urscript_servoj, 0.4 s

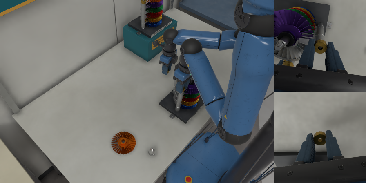R joints -26 13 71 0 -84 -163, 465 -24 70, 0 0 -100, 17 -99 0, 26. L joints -28 -20 127 0 -107 25, 283 110 193, 1 0 -100, 4 100 0, 26. Torso joints 845. Base. Camera -33 725 1004, 43 -45 -78, -73 -68 -1
servoj([-0.4620, 0.2237, 1.2420, -0.0003, -1.4626, -2.8455]) # right
rq_move(184) # right
servoj([-0.4841, -0.3436, 2.2249, -0.0047, -1.8725, 0.4385]) # left
rq_move(184) # left
set_torso([0.845])
set_base([0.000, 0.000, 0.0000])

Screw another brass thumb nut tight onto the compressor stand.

servoj([-0.4624, 0.2217, 1.2460, -0.0005, -1.4646, -2.8450]) # right
rq_move(255) # right
servoj([-0.4853, -0.3470, 2.2233, -0.0017, -1.8736, -0.5176]) # left
rq_move(255) # left
set_base([0.000, 0.000, 0.0001])
